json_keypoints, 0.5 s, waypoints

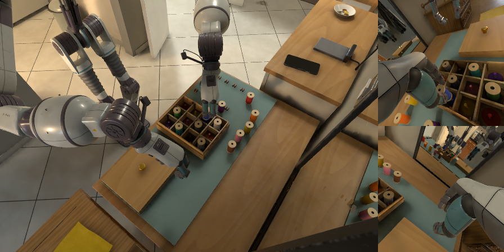R 797 -295 182, -1 0 -100, 98 17 -1, 42, tips 21 27 153, 30 89 154, 6 89 154. L 732 -3 116, 1 -5 -100, -70 71 -5, 24, tips 21 -36 153, 30 -80 155, 6 -80 156. Camera 1025 -485 899, -32 41 -85, 79 61 -1
{"right": {"points": [798.4, -295.3, 302.1, 766.3, -300.4, 182.5, 827.4, -289.7, 181.8], "thumb": [21.4, 26.8, 153.3], "index": [29.7, 88.9, 154.4], "middle": [6.0, 89.5, 154.4]}, "left": {"points": [730.9, 3.7, 236.0, 716.8, 12.8, 115.2, 747.6, -18.2, 117.2], "thumb": [21.1, -35.9, 153.5], "index": [29.6, -80.2, 155.1], "middle": [5.6, -79.8, 155.6]}}

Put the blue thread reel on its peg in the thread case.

{"right": {"points": [798.3, -294.8, 302.2, 766.1, -300.0, 182.6, 827.4, -289.3, 181.8], "thumb": [21.6, 27.2, 153.2], "index": [29.7, 89.0, 154.4], "middle": [6.0, 89.7, 154.4]}, "left": {"points": [729.0, 5.0, 224.9, 721.6, 8.7, 104.4, 742.0, -11.8, 106.0], "thumb": [20.6, -42.1, 152.2], "index": [29.9, -80.2, 154.4], "middle": [5.9, -74.5, 153.6]}}
